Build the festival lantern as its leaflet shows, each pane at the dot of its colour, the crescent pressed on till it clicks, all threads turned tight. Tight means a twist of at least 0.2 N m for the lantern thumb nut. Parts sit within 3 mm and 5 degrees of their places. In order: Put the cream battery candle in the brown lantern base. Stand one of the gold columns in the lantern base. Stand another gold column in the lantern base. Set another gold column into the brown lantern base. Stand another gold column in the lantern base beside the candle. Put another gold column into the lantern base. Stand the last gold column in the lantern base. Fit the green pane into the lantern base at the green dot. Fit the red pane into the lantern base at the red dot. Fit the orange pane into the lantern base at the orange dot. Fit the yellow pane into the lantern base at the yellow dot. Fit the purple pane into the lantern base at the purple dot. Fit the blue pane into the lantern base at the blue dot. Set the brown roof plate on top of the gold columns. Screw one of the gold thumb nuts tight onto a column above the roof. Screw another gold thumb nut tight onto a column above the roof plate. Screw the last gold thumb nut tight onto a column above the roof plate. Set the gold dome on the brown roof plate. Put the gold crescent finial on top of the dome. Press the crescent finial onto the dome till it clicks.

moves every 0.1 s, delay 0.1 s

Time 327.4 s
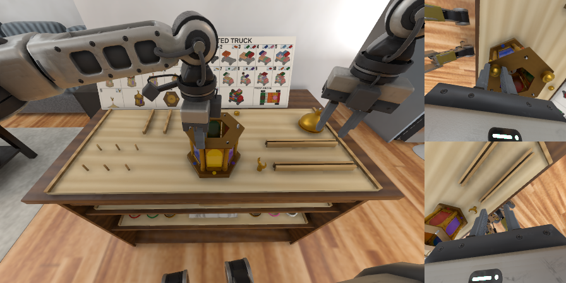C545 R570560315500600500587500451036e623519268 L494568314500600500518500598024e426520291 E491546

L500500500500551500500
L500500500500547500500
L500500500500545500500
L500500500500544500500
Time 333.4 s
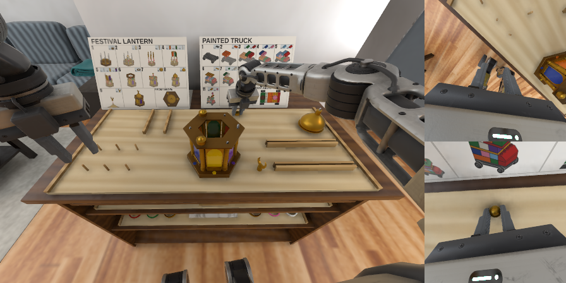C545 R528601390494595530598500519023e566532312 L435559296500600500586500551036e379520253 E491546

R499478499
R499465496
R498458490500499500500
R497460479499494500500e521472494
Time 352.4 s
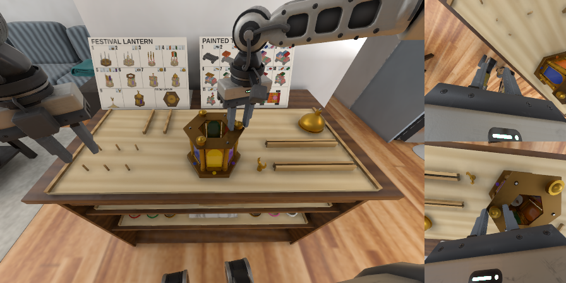C545 R518568328500600500410500457032e584500301 L435560296500600500586500551036e379520253 E491546

R500500500500442500500
R500500500500442500500
R500500500500442500500
R500500500500442500500e502506501
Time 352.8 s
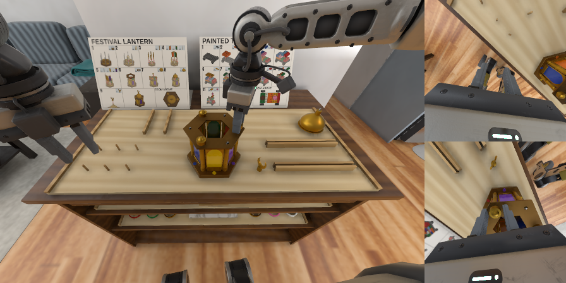C545 R518568328500600500476500403032e585504302 L435560296500600500586500551036e379520253 E491546

R500500500500441500500
R500499500500441500500
R500500500500442500500e502505501
R500501500500442500500
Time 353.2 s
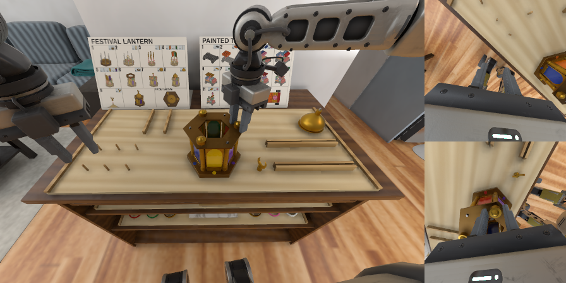C545 R518568328500600500561500421032e586507303 L435559296500600500586500551036e379520253 E491546

R500500500500442500500
R500500500500442500500
R500500500500441500500e501505501
R500500500500441500500
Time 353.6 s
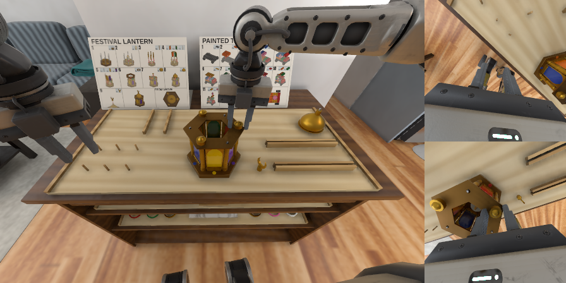C545 R518568328500600500599500486032e586510304 L435560296500600500586500551036e379520253 E491546

R500500500500442500500
R500501500500442500500e500504501
R500500500500446500500
R500499500500466500500
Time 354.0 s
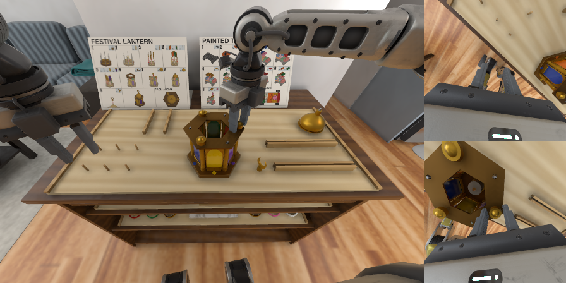C545 R518568328500600500565500576032e586513304 L435560296500600500586500551036e379520253 E491546

R500500500
hold
hold
R500500500500525500486
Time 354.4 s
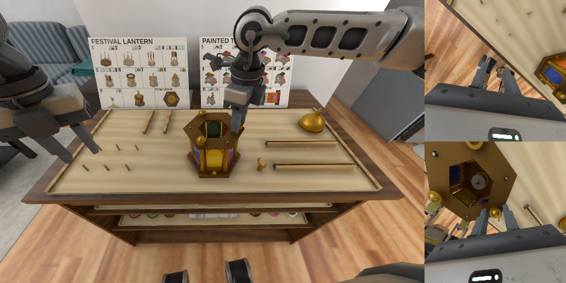C545 R518568328500600500549500587032e587513304 L435560296500600500586500551036e379520253 E491546

R500500500500549500500
R500500500500557500500e498493499
R500500500500558500500
R500500500500559500500
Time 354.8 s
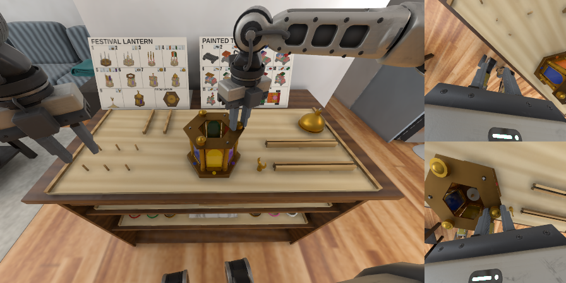C545 R518568328500600500594500535023e586512304 L435560296500600500586500551036e379520253 E491546

R500500500500559500495e498493499
R500500500500559500500
R499500500500558500500
R499500500499558500500e499493498
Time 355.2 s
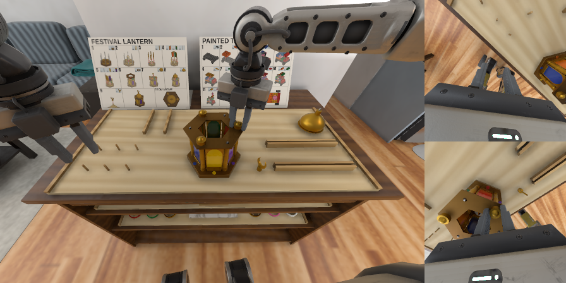C545 R519568328500600500586500449023e586509303 L435560296500600500586500551036e379520253 E491546

R499500500500559500500
R499500500500559500500
R499500500500558500500e499492498
R500500500500558500500
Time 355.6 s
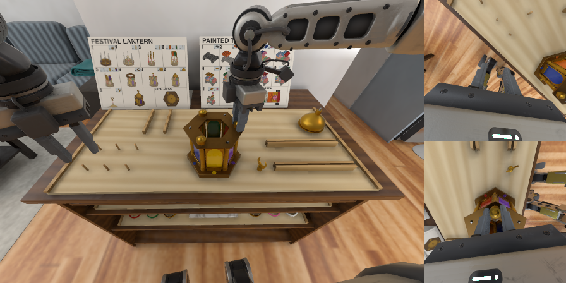C545 R518568328501600500514500401023e585506303 L435559296500600500586500551036e379520253 E491546

R500500500500558500500
R500500500500558500500e498490497
R500500500500559500500
R499500500500559500500
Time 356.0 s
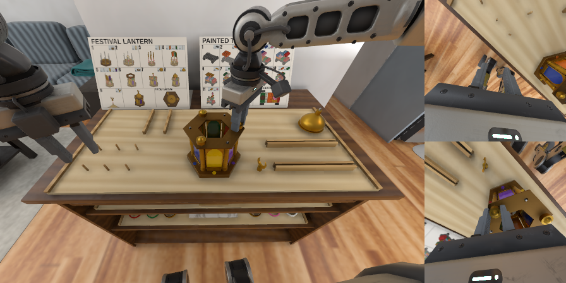C545 R518568328500600500432500427023e585503302 L435559296500600500586500551036e379520253 E491546

R499500500500558500500
R499500500500558500500e497490497
R499500500500558500500
R499500500500558500500
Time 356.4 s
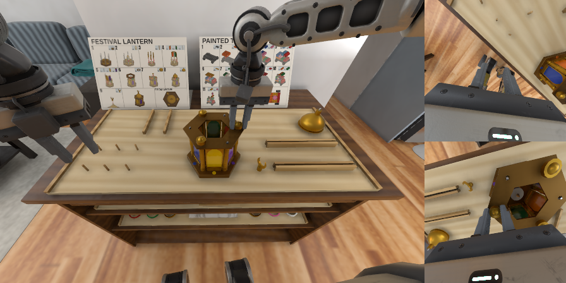C545 R518568328500600500400500507023e584499301 L435560296500600500586500551036e379520253 E491546

R499500500500559500500e495488496
R499500500500559500500
R499500500500558500500
R499500500500558500500
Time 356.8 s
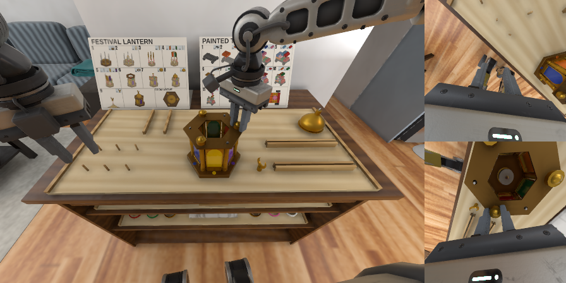C545 R519568328500600500435500576023e582494299 L435560296500600500586500551036e379520253 E491546

R499500500500551500510e493488495
R499500500500511500500
R499500500500468500500
R501500500500448500500
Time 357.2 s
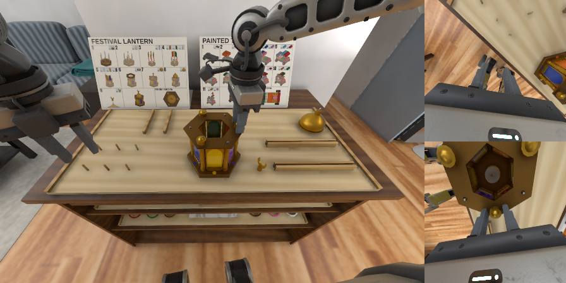C545 R518568328501600500479500598033e580490297 L435559296500600500586500551036e380520253 E491546

R501500500500445500500
R500500500500445500500e504509504
R500500500500445500500
R500500500500445500500
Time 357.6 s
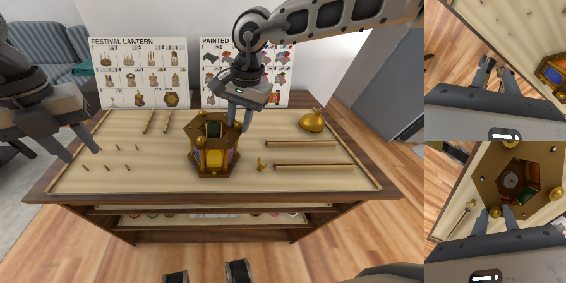C545 R518568328500600500413500550033e582496299 L435560296500600500586500551036e379520253 E491546

R500501500500445500500
R500500500500446500500
R500500500500446500500e502507502
R500500500500445500500
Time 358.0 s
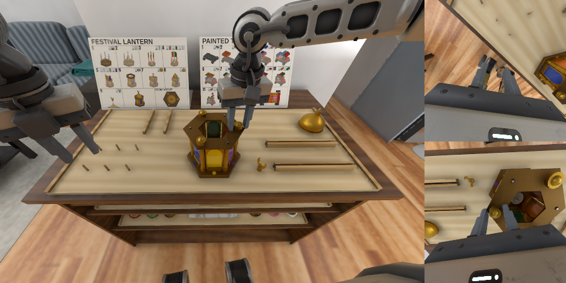C545 R518568328500600500402500479033e584500301 L435560296500600500586500551036e379520253 E491546

R500500500500445500500
R500500500500445501500
R500500500500445501500e502506501
R500500500501445500500
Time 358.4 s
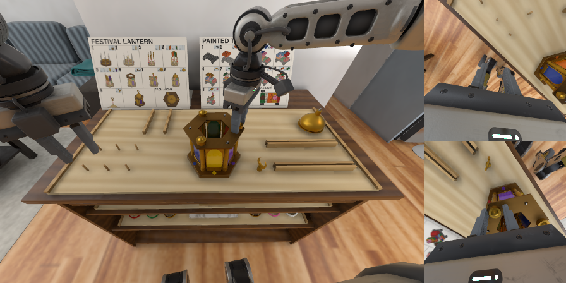C545 R518568328500600500460500408033e585504302 L435560296500600500586500551036e379520253 E491546

R500500500501445500500
R500501500500445500500
R500500500500446500500e500505502
R500500500500446500500
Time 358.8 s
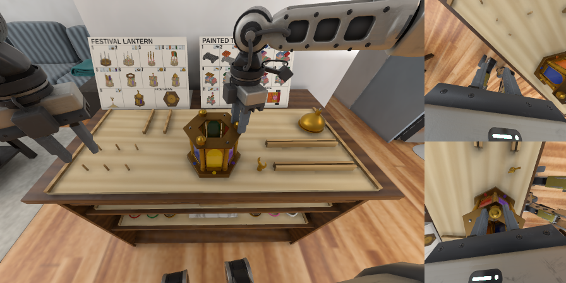C545 R518568328500600500541500409033e586507303 L435559296500600500586500551036e379520253 E491546

R500500500500445500500
R500500500500445500500
R500500500500445500500e500504501
R500500500500445500500
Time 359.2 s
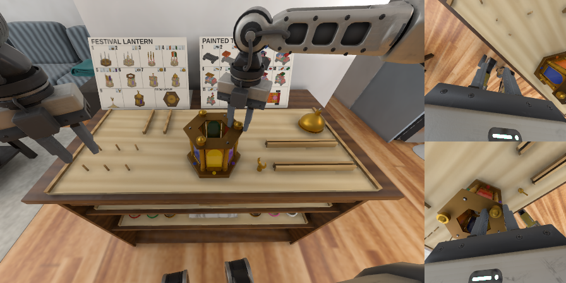C545 R518568328500600500595500470033e586510304 L435560296500600500586500551036e379520253 E491546

R500500500500449500500
R500500500500469500500
R500500500500489500500
R500500500
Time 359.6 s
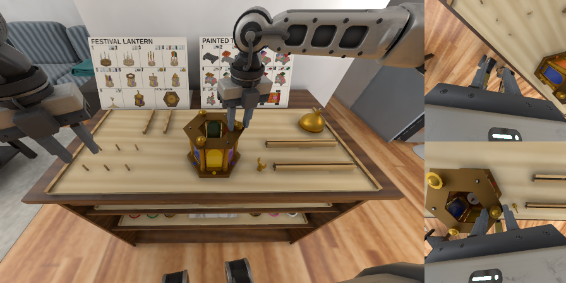C545 R518568328500600500596500528033e586512304 L435560296500600500586500551036e379520253 E491546

hold
R500500500500505500481
R500500500500524500500e499494499
R500500500500544500500
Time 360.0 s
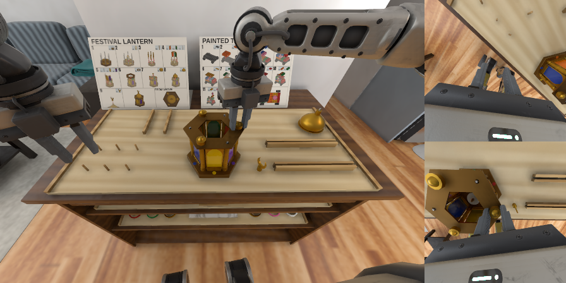C545 R518568328500600500598500521023e586512304 L435560296500600500586500551036e379520253 E491546

R500500500500554500500
R500500500500556500500
R500500500500556500500e498492498
R499500500500556500500
